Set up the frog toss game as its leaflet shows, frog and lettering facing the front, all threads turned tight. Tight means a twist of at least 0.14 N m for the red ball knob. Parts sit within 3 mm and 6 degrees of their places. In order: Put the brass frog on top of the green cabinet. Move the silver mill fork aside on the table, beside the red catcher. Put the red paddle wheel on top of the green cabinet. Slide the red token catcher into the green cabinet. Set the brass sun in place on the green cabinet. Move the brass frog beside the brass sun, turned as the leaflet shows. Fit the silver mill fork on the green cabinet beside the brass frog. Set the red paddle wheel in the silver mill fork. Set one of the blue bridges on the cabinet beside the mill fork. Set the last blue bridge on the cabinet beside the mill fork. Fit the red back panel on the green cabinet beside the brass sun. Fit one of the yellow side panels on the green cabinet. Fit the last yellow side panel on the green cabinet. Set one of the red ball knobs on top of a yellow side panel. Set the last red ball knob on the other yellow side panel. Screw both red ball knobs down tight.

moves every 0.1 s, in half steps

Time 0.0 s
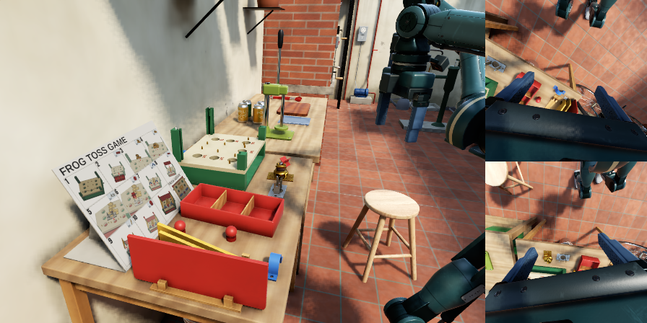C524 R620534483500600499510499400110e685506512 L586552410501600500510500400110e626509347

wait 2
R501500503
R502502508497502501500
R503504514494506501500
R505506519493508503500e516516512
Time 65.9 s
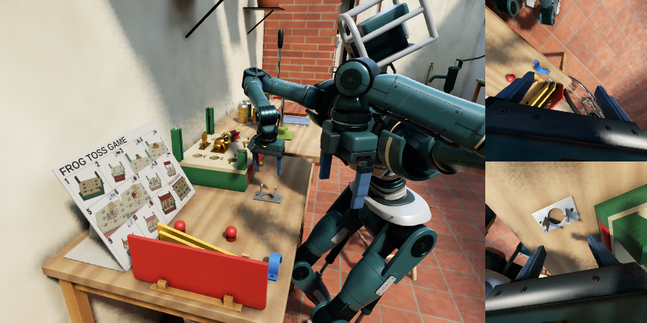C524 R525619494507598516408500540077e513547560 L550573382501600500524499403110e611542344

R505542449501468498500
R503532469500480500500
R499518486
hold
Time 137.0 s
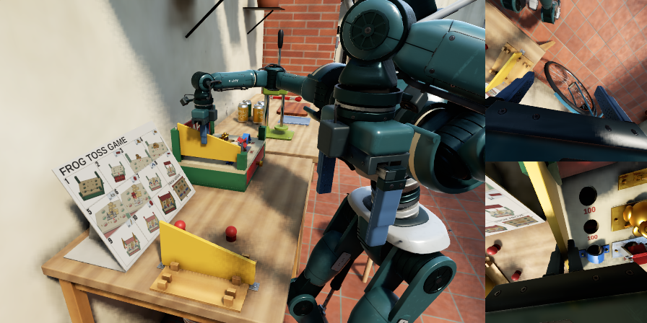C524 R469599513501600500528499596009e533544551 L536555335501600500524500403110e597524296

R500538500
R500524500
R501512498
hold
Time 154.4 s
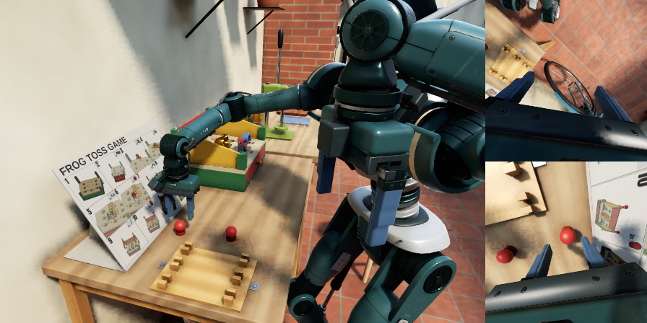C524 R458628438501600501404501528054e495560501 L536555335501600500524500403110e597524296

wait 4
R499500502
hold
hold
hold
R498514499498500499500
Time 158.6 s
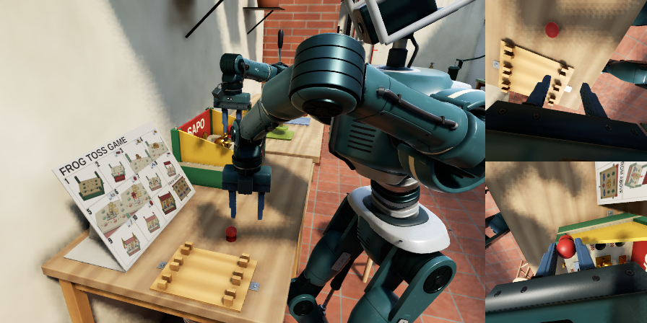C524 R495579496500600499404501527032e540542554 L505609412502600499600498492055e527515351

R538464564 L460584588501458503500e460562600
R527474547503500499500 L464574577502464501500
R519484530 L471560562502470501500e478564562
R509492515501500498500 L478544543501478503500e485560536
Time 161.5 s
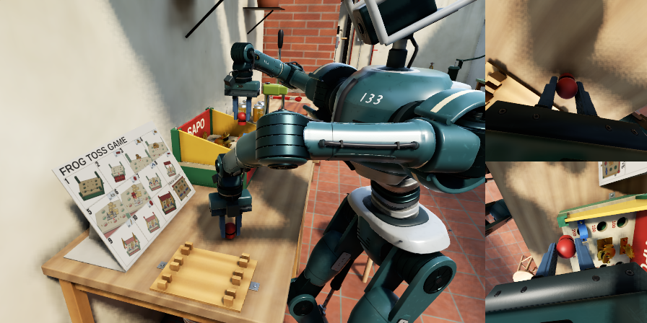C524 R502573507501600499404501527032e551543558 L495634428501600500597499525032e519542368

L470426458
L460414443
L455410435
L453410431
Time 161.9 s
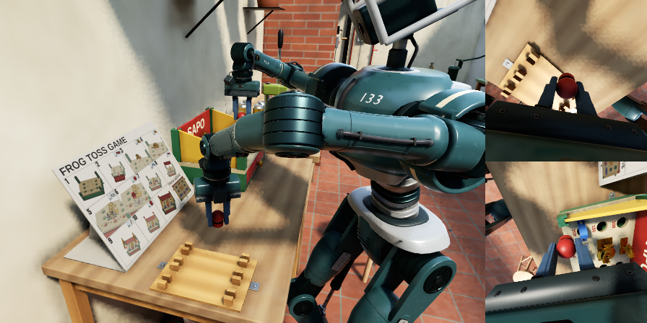C524 R502573507501600499404501527032e551543558 L487616416501600500597499525032e521532357

L450412429
L451414427
L450416425
L448418424
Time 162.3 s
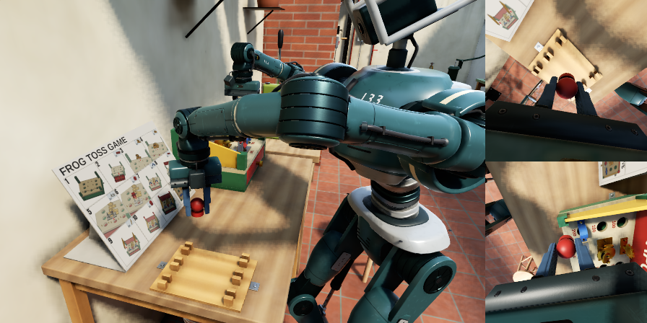C524 R502573507501600499404501527032e551543558 L477600403501600500597499525032e525525348

L447422423
L448426424
L451432427
L456444438
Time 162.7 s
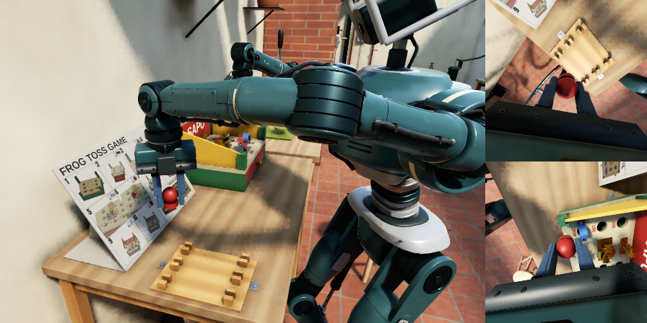C524 R502573507501600500404501527032e551543558 L465583385501600500597499525032e527521344

L465458450
L475470464
L482480475
L491490488
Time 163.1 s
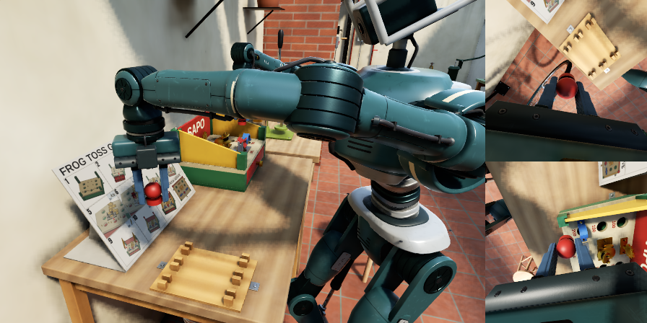C524 R502573507501600500404501527032e551543558 L460577379501600500597499525032e527521345

hold
hold
B500499499
B499496494
B497489484
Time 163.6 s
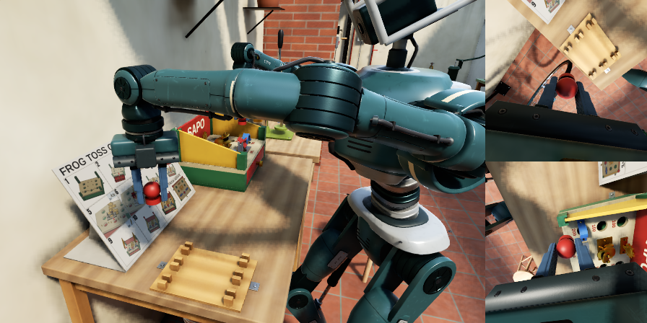C524 R502573508501600500404501528032e552543558 L459577380501600500597499524032e527521346

L499500502498500499500 B494481472
L500498504 B492474462
B491470454
B490468451
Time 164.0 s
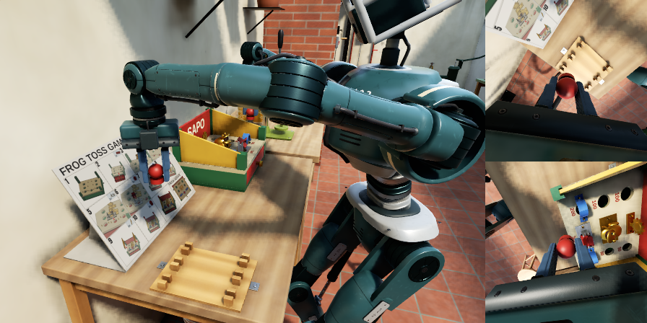C524 R511573527501600499407501537032e566543572 L456577404501600499599499514032e519521364

B490467450
B490469453
B491472458
B493478467
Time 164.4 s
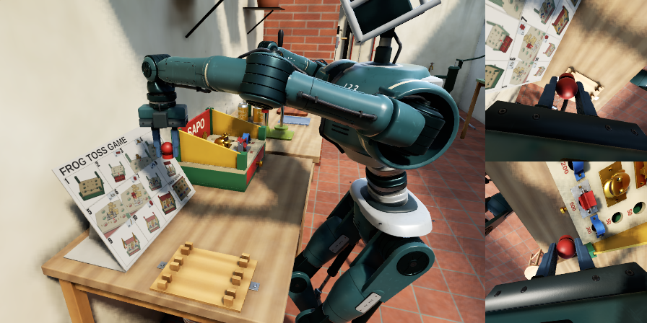C524 R527573552501600499413501550032e587543589 L455577437501600499600499501032e512521389

B496485477
B498493489
B501496493
B504492488
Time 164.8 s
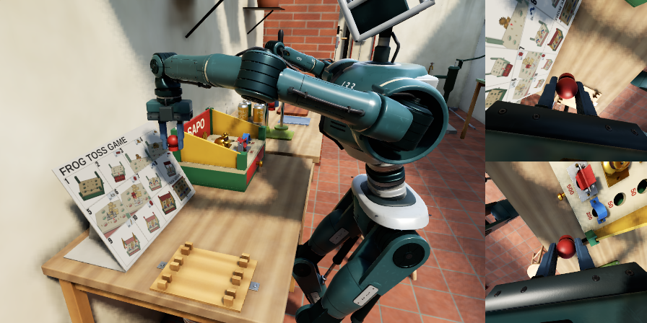C524 R532573559501600499416501554032e594543593 L455577448501600499600499496032e510521397

B506484477
B508475467
B509470460
B511466455
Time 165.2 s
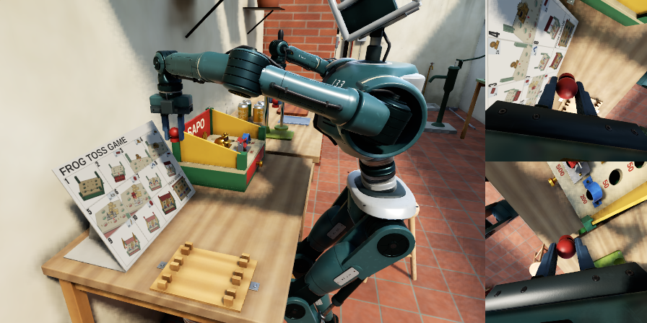C524 R539573574501600499421501561032e603543602 L452577469501600499599499487032e503521414

B511465453
L500500500 B511466454
B510469457
B509473463
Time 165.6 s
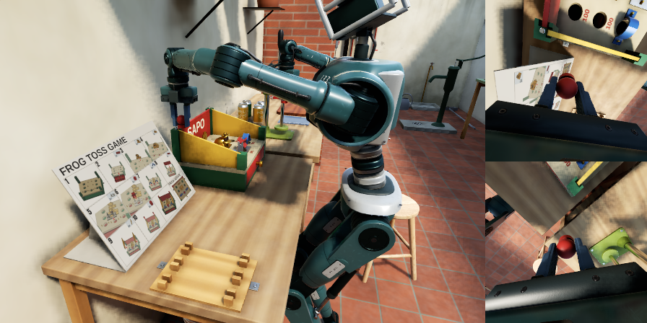C524 R550573593501600499428501570032e619543615 L452577500501600499597499476032e494521442

B507480472
B504487482
hold
hold
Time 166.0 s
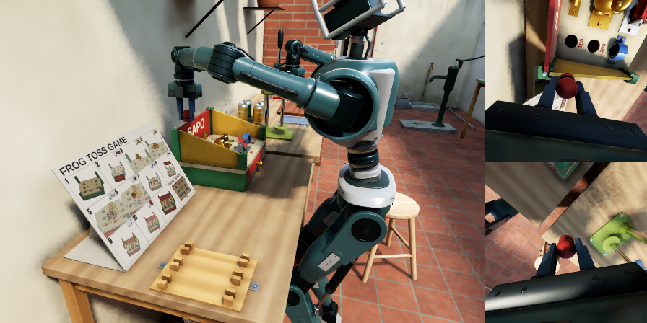C524 R558573604501600499434502575032e627543620 L453577519501600499595499469032e492521454

hold
hold
hold
hold
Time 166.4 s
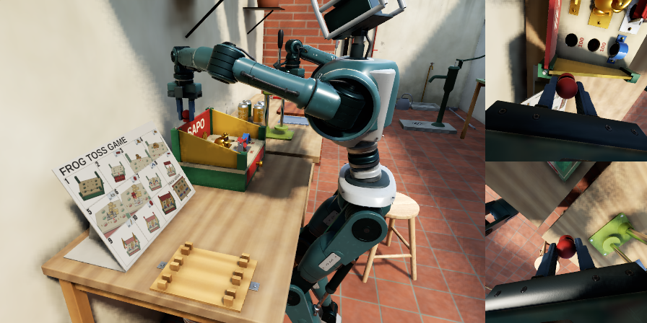C524 R557573604501600499434501575032e626543620 L453577518501600499595499469032e492521453

hold
hold
R481496500500490500500 L499500502500488500500
R456490499500478500500 L497500501500474500500
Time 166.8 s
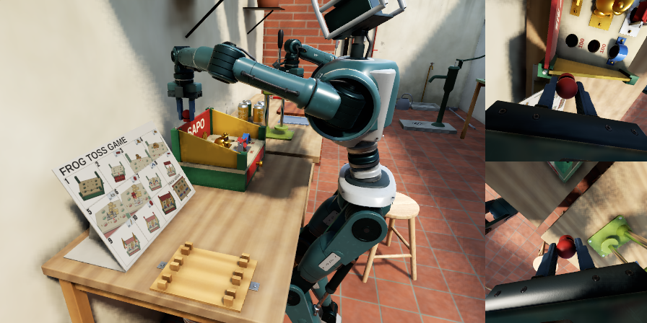C524 R555572604501600499430501572032e625543620 L453577518501600499597499474032e492521454

R427486497500464500500 L494500501500458500500
R403484497500452500500 L494500501500446500500
R386484498500442500500 L493500503500436500500
R377488497500438500500 L493500503500430500500
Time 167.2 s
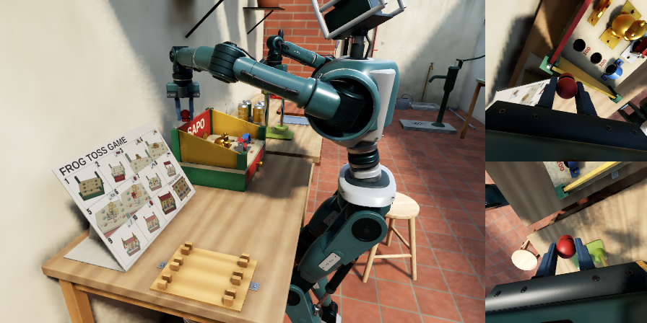C524 R534569603502600498409502542032e604541624 L452577519501600499599499515032e492521455

R371492496502436501500e376490492 L493500503500426500500
R371496496502436501500e387478482 L493500503500428500500
R371500496501436503500e390472472 L493500503500428500500
R371506496499436502500e394466463 L493500503500428500500
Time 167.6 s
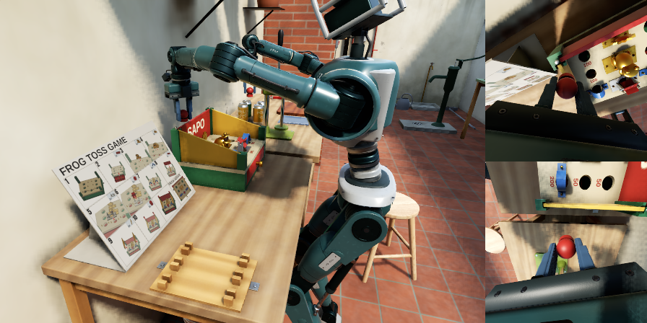C524 R508569603502600499400502497032e579537621 L450577519502600500578499562032e493520457

R372512499501436503500e396474455 L493500503499426502500
R372514499501436503500 L493500503499426502500
R377520497501438503500 L493502503500428500500
R382524498502442501500 L493502503500428500500
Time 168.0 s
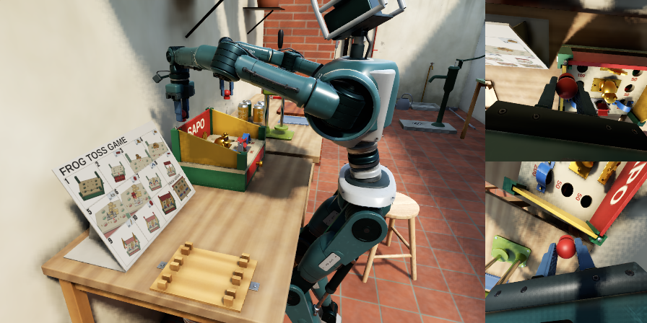C524 R482573602503600499411502454032e556534609 L449577520501600500536500593032e493520459

R400524499502450501500 L493502503500426500500
R418522499501460503500 L493502503500426500500
R442520502501472503500 L493500503500428500500e506494513
R464516501501482503500 L494502501500428500500
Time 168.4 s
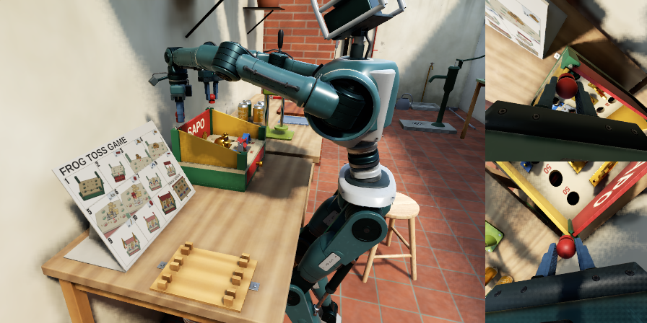C524 R468577602503600499425501434032e540534594 L448577520502600500490500600032e494520461

R482510503 L493500503499426502500
R493502503502498501500 L493502503498426499500
R499500502 L493502503498428499500
L493504503500428500500
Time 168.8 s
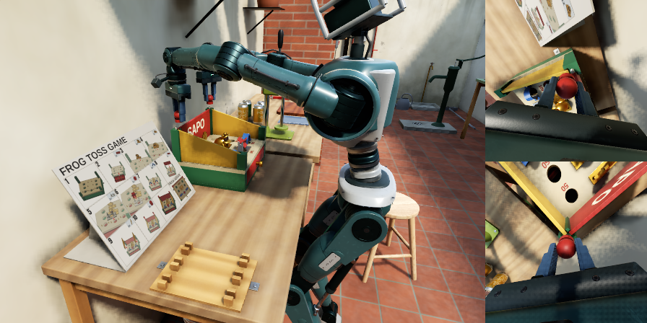C524 R465578602502600500428501431032e538534591 L446578521501600500436501577032e495520464

L494504501499426502500
L493504503500426500500
L493502503500428500500
L493502503500428500500
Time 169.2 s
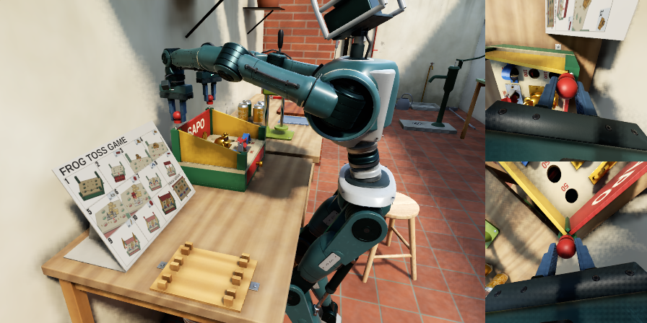C524 R465578602502600500428501431032e538534591 L445578522501600501406501534032e495521466

L493502503499430502500
L492504502499432502500
L494504501500442500500
L496504502500454500500
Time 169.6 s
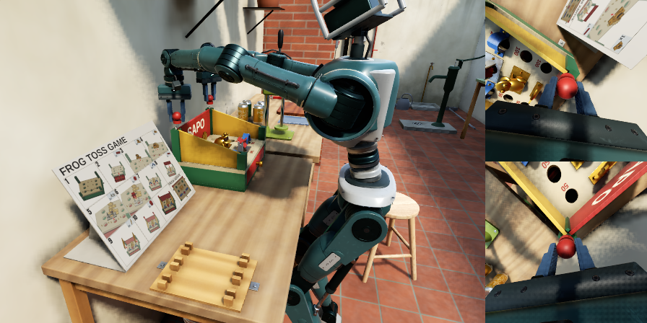C524 R465578602502600500428501431032e538534591 L443579522500600501401500489032e496522468

L497506501498466499500
L497506501498476499500
L498504499500488500500
hold
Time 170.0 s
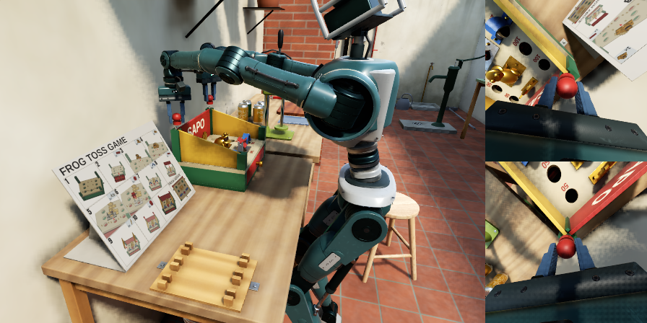C524 R465578602502600500428501431032e538534591 L443580522501600500403501475032e496524469

hold
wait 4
R498500499
hold
hold
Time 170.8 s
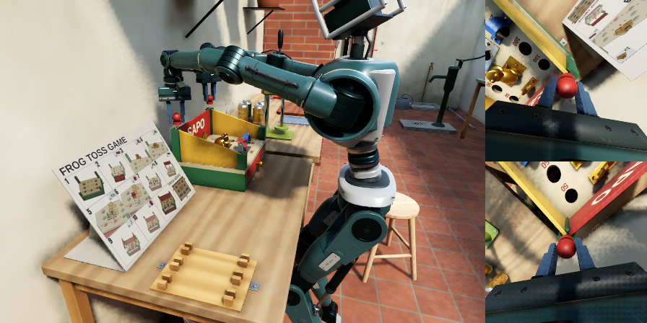C524 R465578602502600500428501431032e538534590 L443580522501600500403501475032e496523469

hold
R498510499500498500500 L496500495
R497518498499498502500 L493500489502500501500
R497520498 L495504490
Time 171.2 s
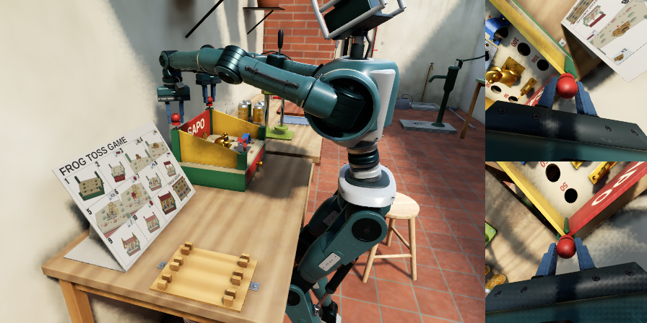C524 R465581602501600500428501430032e538535591 L442580521500600501403500475032e496523468

R500514500 L498506496
R502510501 L500510500
R499512502 L500510500
R499508502
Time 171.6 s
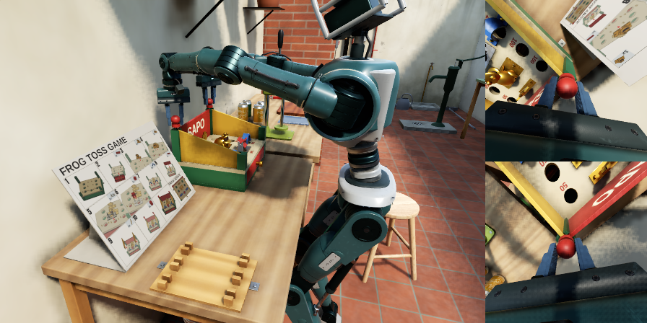C524 R465582602501600500428500430032e538536591 L442582521500600501403500475032e495523467

hold
L497502501
hold
hold
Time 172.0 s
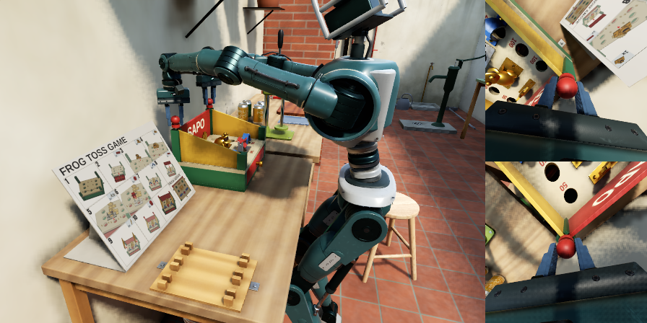C524 R465582602501600500428500430032e538536591 L442582520500600501403500475032e495523467

L499502502
L500506500
L500506500
hold
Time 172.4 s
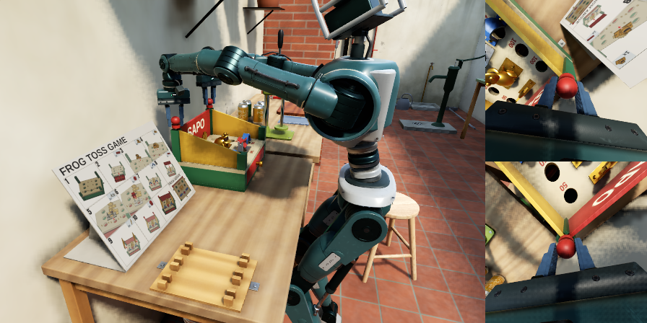C524 R465582602501600500428500430032e538536591 L442583520500600501403500475032e495523467

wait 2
R500504500
R500502500
R499502502
R501502503
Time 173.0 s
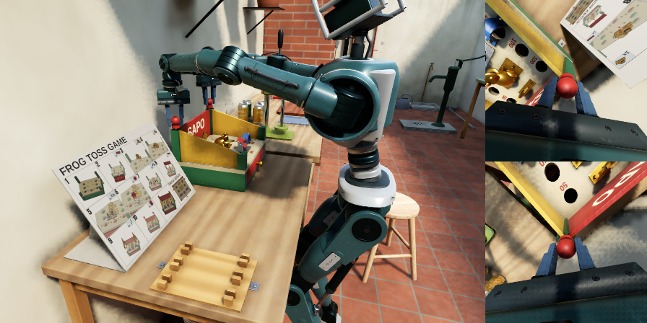C524 R465582602501600500428500430032e538536592 L442583520500600501403500475032e495523467

R499502502
R498502499
R499502497
R501502498500498500500
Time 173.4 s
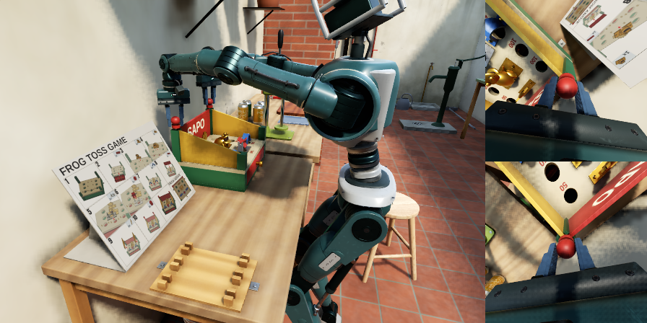C524 R465582602501600500428500430032e538536592 L442583520500600501403500475032e495523467

R502502501
R501502503
R499506502
R500510500
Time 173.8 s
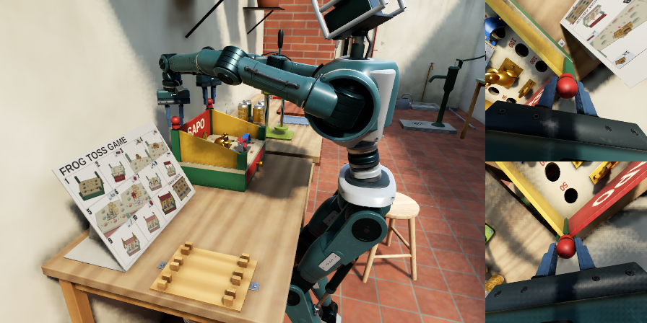C524 R465582602501600500429500430032e538536592 L442583520500600501403500475032e495523467

hold
hold
R500506500500522500500 L501502503500522500500
R501504503500546500500 L501504503500548500500
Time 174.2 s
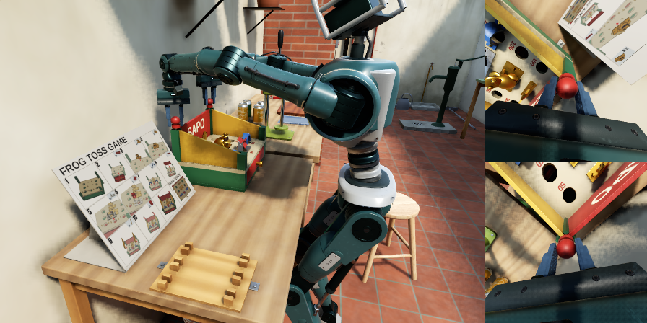C524 R465582602500600500422500437032e538536592 L442583521500600501401500485032e495523467

R499502502498576499500 L499504502500580500500
R498502499498598499500 L497504498500602500500
R499502497500610500500 L499504497500614500500
R504502498500612500500 L502504497500618500500
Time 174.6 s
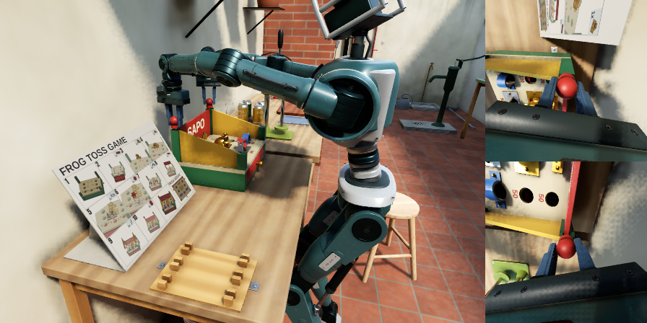C524 R465582602501600500400501491032e538536592 L442583520500600501411500545032e494525466

R504502500498614499500 L503504502500620500500
R503504502498614499500 L502504504498618499500
R504506500498612499500 L502506504498618499500
R503508499498612499500 L500510500500618500500
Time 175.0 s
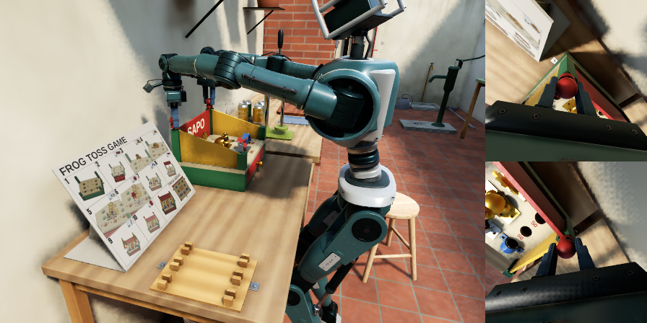C524 R464583602500600500432500574032e538537592 L442583520501600500485500599032e494526466

R504508498499614497500 L500510500501620498500
R504508498499614497500 L502510501500620500500
R504508498499612497500 L502510501498620499500
R504508498498610496500 L502510501498618499500
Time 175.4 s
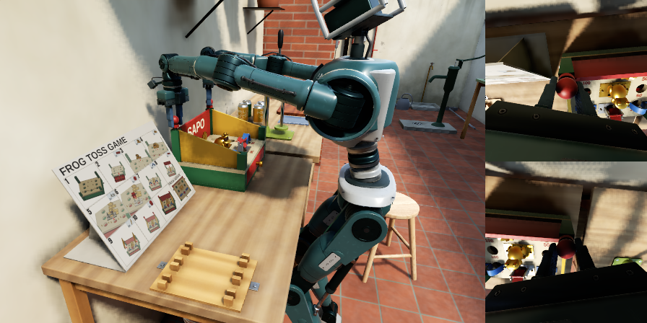C524 R464583602500600500507500600032e538537592 L442583521501600500564500577032e493528466

R505508496498612496500 L502510501498618499500
R505508496497614498500 L502510501500618500500
R503508495497612498500 L503510499499618497500
R503508495498612496500 L503510499498618499500
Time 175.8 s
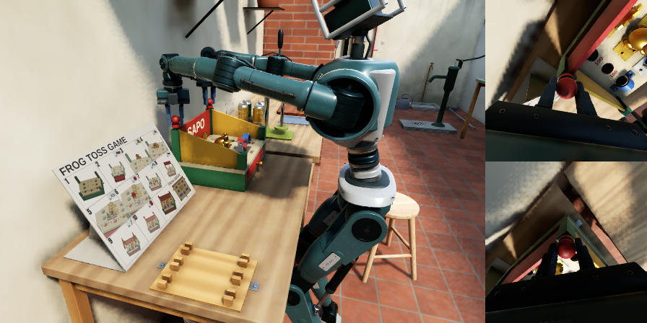C524 R465583602500600500577500564032e539537592 L442583521500600500600500503032e493529465

R502508497498612496500 L501510498498620499500
R502508497499612497500 L501510498498620499500
R502508497499612497500 L500510500499618497500
R500508496498614499500 L500510500499618497500
